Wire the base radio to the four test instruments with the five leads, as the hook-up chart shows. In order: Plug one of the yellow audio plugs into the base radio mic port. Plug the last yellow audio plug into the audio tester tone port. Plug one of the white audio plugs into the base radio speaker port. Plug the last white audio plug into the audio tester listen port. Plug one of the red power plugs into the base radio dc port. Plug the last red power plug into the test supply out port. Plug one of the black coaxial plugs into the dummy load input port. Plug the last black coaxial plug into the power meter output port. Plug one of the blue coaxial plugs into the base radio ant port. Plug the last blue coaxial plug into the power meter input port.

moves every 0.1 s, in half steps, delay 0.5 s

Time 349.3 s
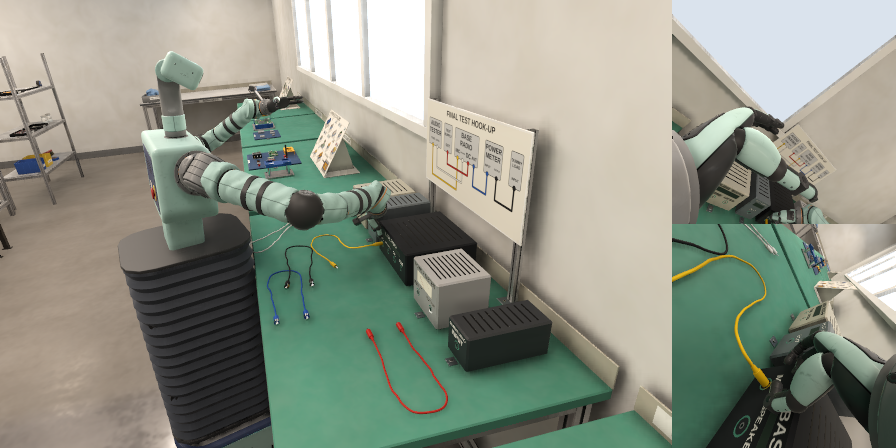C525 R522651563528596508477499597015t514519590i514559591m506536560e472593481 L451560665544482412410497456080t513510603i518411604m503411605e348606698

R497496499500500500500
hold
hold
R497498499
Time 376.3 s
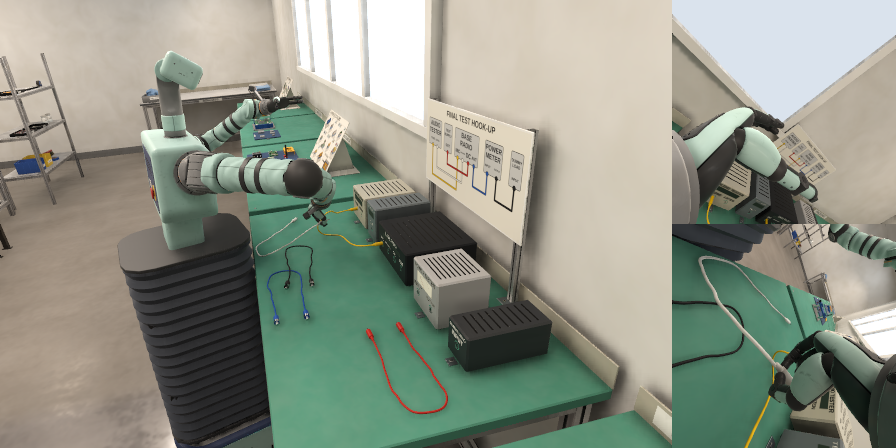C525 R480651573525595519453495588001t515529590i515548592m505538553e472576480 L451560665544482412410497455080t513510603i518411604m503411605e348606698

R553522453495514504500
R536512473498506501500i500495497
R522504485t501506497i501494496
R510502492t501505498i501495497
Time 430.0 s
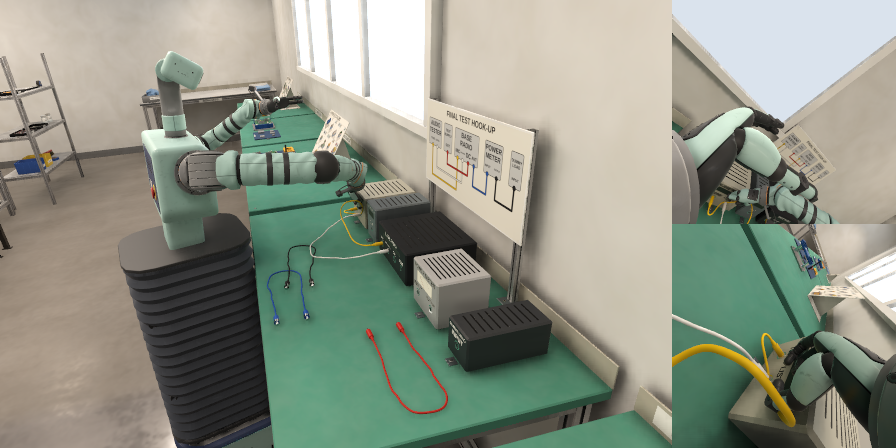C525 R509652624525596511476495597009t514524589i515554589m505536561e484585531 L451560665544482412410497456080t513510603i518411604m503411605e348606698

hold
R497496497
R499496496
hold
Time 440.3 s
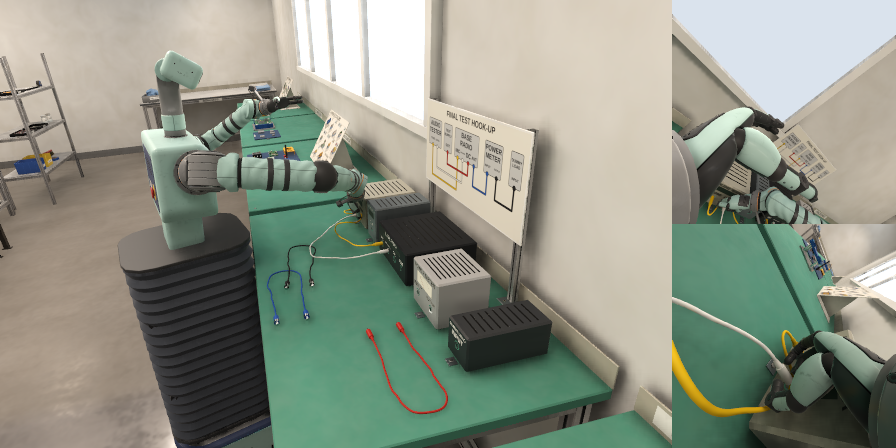C525 R508666625523597507472500596015t514520590i514559591m505537563e482595537 L451560665544482412411497455080t513510603i518411604m503411605e348606698

Ri500495500
Rt500501500i500495500
Rt500501500i501495500
Rt500502500i501495500
Rt500503500i500500499
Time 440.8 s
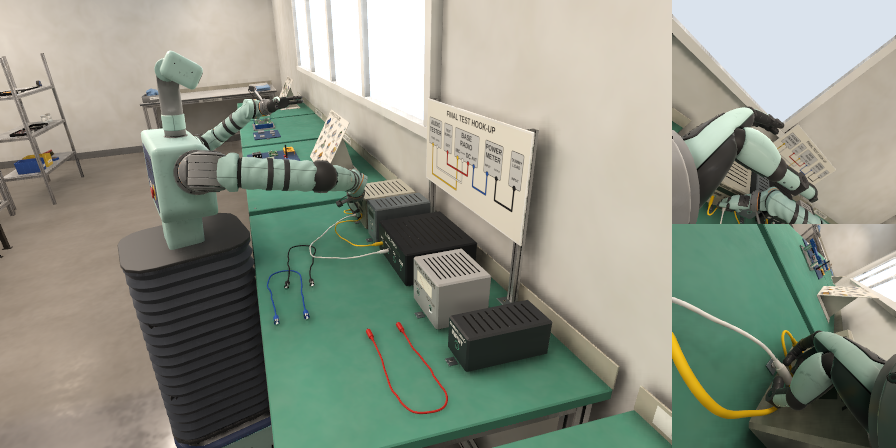C525 R508666625523597507472500596008t515525591i515555592m505537563e482595537 L451560665544482412411497455080t513510603i518411604m503411605e348606698

R499498496t500503500
Rt500503500
Rt500504500
Rt500502498i501496498
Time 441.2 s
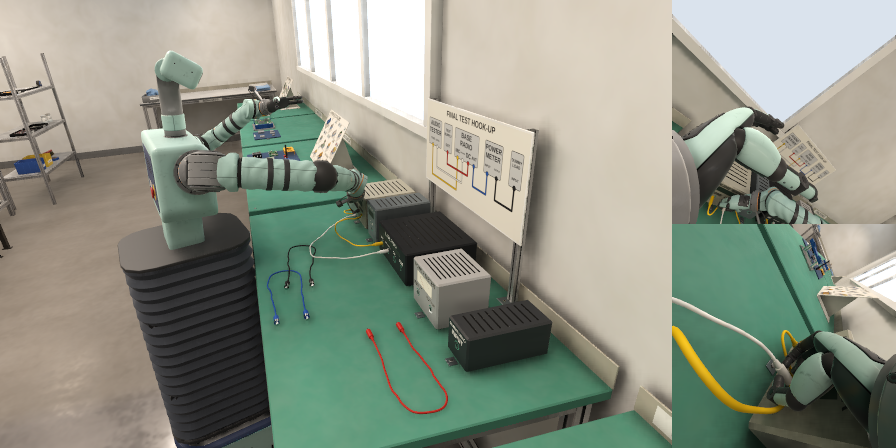C525 R508666625523597507472500596004t515526591i515550592m505536562e482595537 L451560665544482412411497455080t513510603i518411604m503411605e348606698

Rt501509495i502489495m500500498
Rt502515490i504483490m500500497
Rt502516490i503483490
Rt502517490m500500497
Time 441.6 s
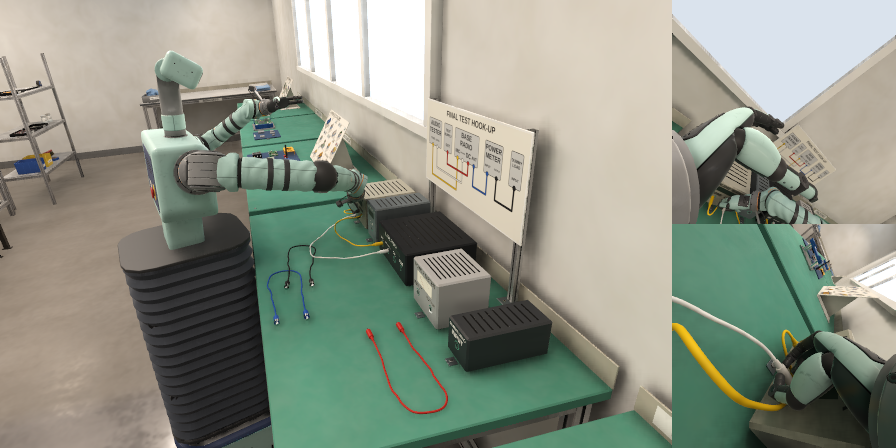C525 R508666625523597507472500596002t515529591i515552592m505536562e482595537 L451560665544482412411497455080t513510603i518411604m503411605e348606698

R500498496m500500497
R502500495i503483489
R505498496m500500497
R507496495
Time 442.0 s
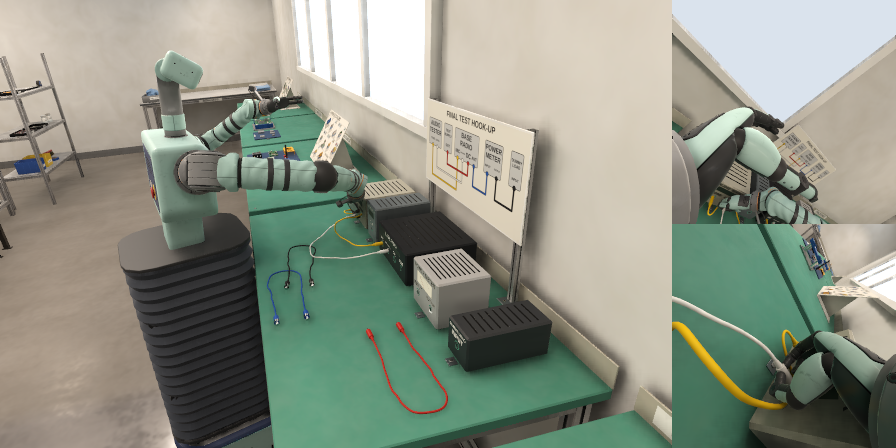C525 R508666625523597507472500596000t515530590i515549591m505537560e482595537 L451560665544482412411497455080t513510603i518411604m503411605e348606698

R509494496
R510494498m500500498
R511494500
R512496502
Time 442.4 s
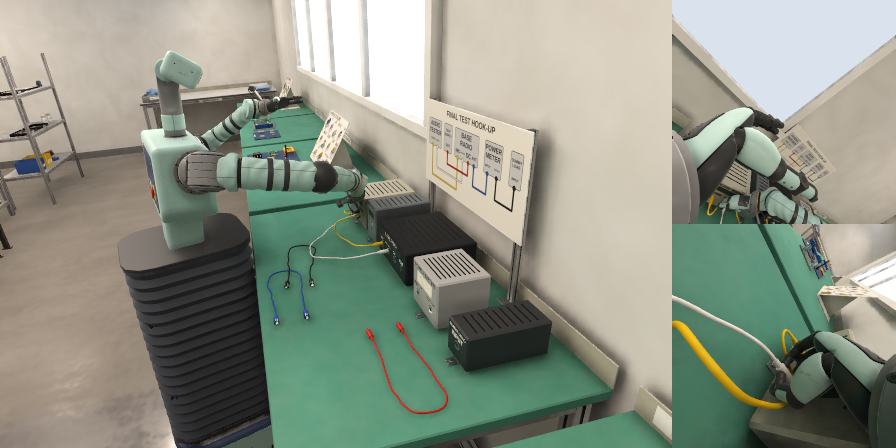C525 R508666625523597507472500596000t515531590i516549591m505537557e482595537 L450560665544482412411497455080t513510603i518411604m503411605e348606698

R513498499m500501498
R516500498
R517498495
R517496495
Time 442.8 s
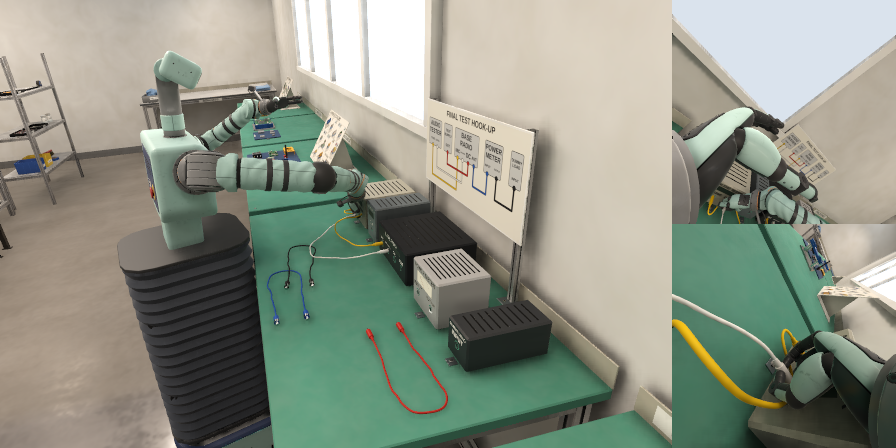C525 R508666625523597507472500596000t516531590i516549591m505537554e481596538 L450560665544482412411497455080t513510603i518411604m503411605e348606698

R518494497
R519494499
R520496501
R520498501
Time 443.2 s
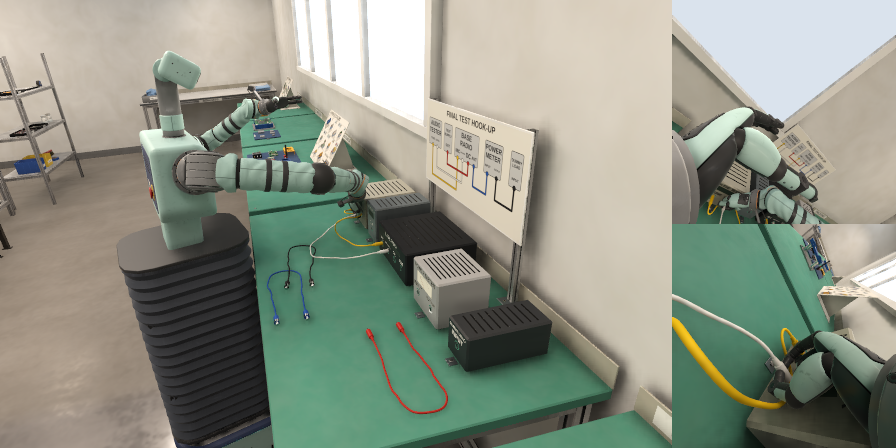C525 R509666625523597507472500596000t518531590i516549591m505538553e481597538 L450560665544482412411497455080t513510603i518411604m503411605e348606698

R522500500
R523500497
hold
R521496498
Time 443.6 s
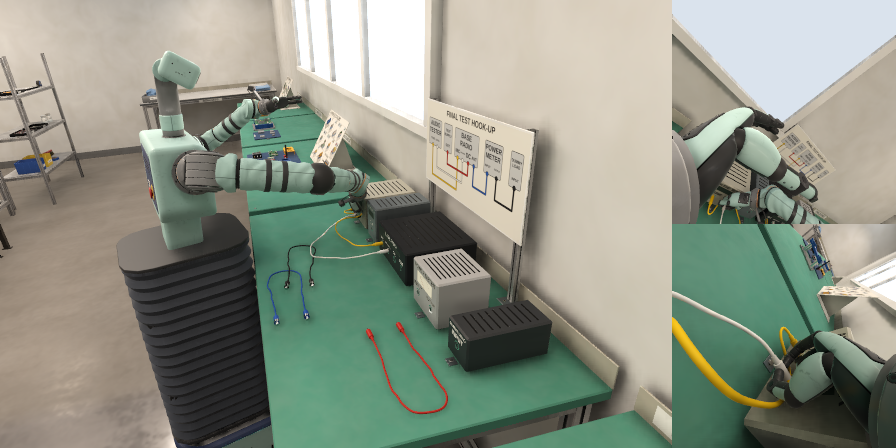C525 R510666626523597507472500596000t519531589i516549591m505538553e481597539 L450560665544482412411497455080t513510603i518411604m503411605e348606698

hold
hold
R512496497
R503496497
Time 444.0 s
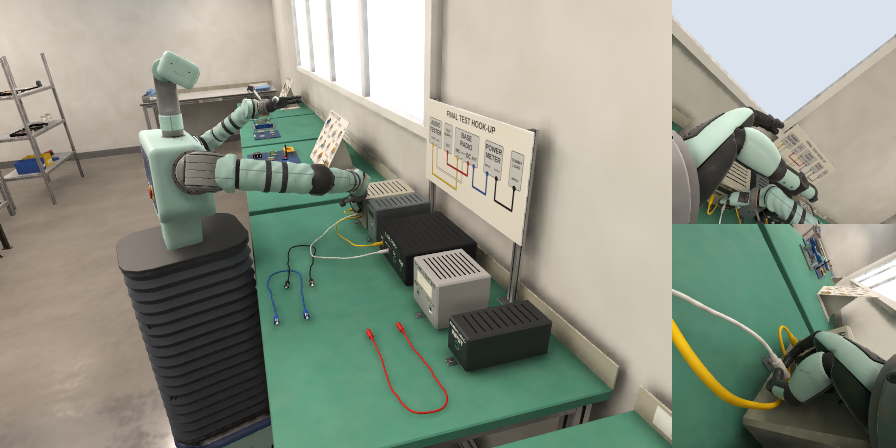C525 R510666626523597507472500596000t520532589i516549591m505538553e481598540 L450560665544482412411497455080t513510603i518411604m503411605e348606698

R499496496t497515491i503484490
R497496497t499514491
Rt497510494i502489493m500500502
Rt497501499i501497498m500500505
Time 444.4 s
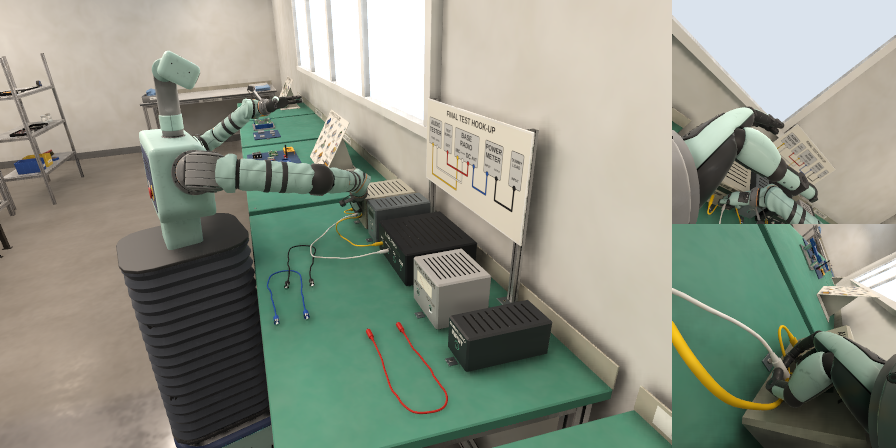C525 R510666626523597507472500596000t520531589i516549591m505538553e481598540 L450560665544482412411497455080t513510603i518411604m503411605e348606698

Rt496494501i500504500m500499509
Rt496493501i500505500
Rt496494501i499505500m500500505
Rt497495500i499504500
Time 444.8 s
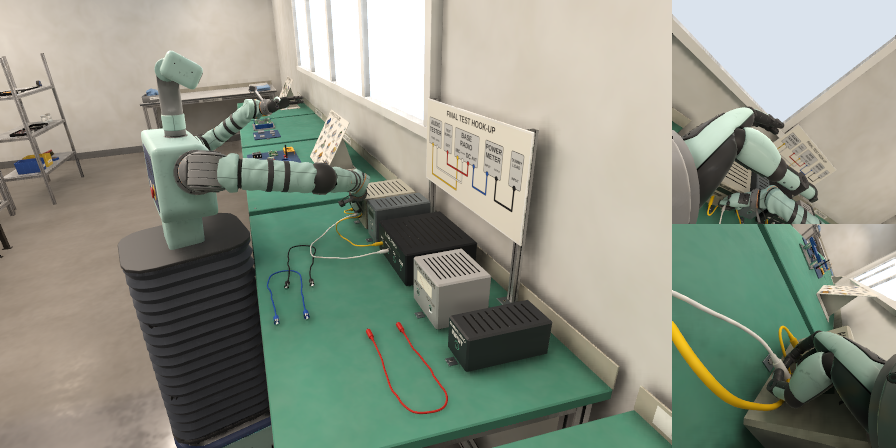C525 R510666626523597507472500596000t519531590i515549592m505538553e481596538 L451560665544482412411497455080t513510603i518411604m503411605e348606698

Rm500500502
Rt498497500
Rt499498500m500500501
Rt501503499i501496499m500500498
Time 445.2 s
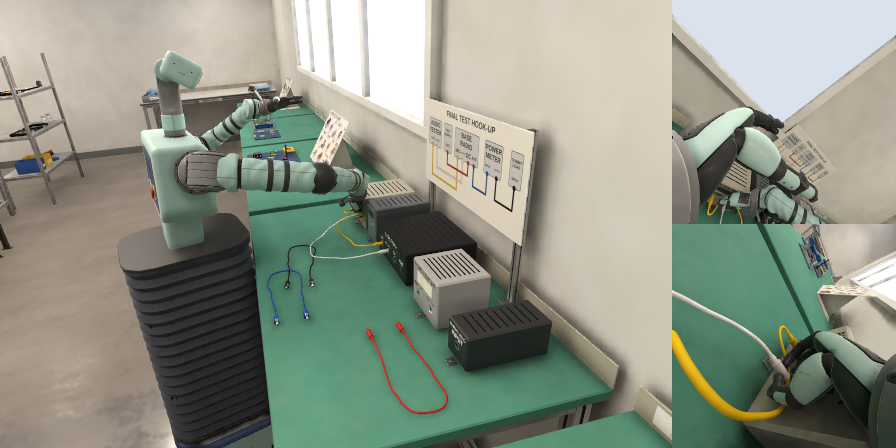C525 R510666626523597507472500596006t515526590i515553591m505537561e481596539 L451560665544482412411497455080t513510603i518411604m503411605e348606698

R494498496t501506498i501494498
R489496494t501506498m500500497
R487496494t501505499i501496499m500500497
R487496494t500502500i500499500
Rt500497502i499502502m500500497
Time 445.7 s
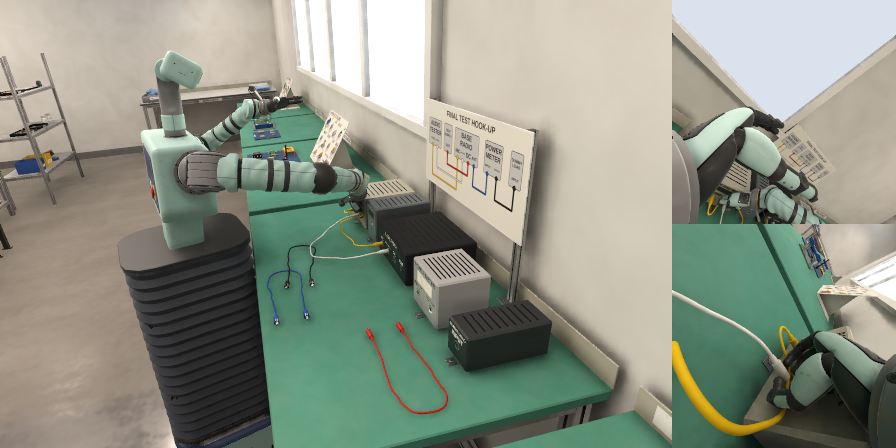C525 R510666626523597507472500596009t514524590i515554591m505537563e481596539 L451560665544482412411497455080t513510603i518411604m503411605e348606698

Rt500498501
Rm499500500
Rt500503499i500497499m500500502
Rt501507497i502493496m500500501
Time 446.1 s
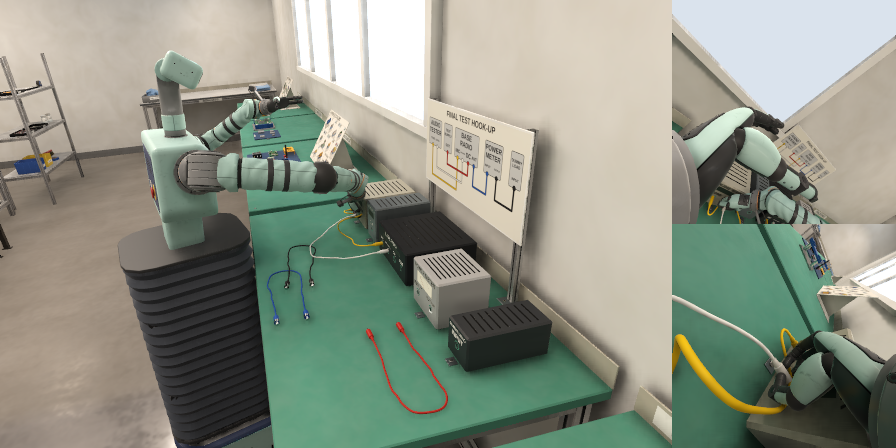C525 R508666625523597507473500596002t515529589i516550590m505537559e482595537 L451560665544482412411497455080t513510603i518411604m503411605e348606698

Rt501511495i502489494m500500498
Rt501511495i502489494
R495496498t501511495
R490496496t501512494m500500498
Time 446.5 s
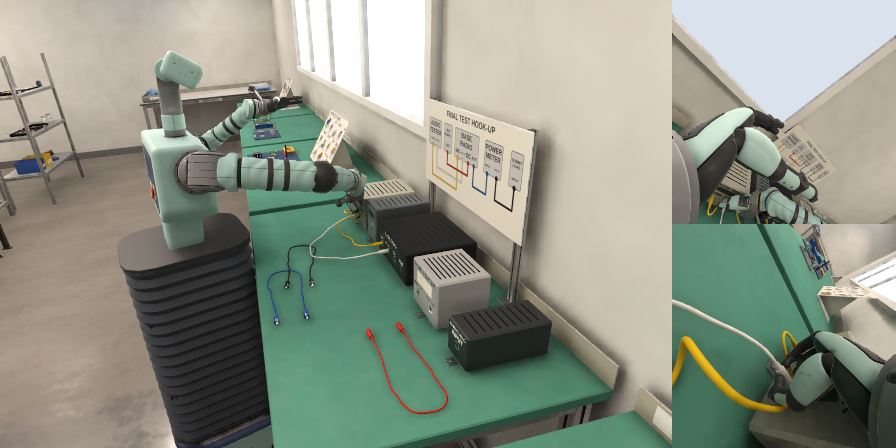C525 R507666625523597507472500596004t515527590i515551592m505537558e482595537 L451560665544482412411497455080t513510603i518411604m503411605e348606698

R485498495t502513493i503488493m500500498
R483496494t502515492i503486492m500500498
R484496493m500501498e502490499
R485496495
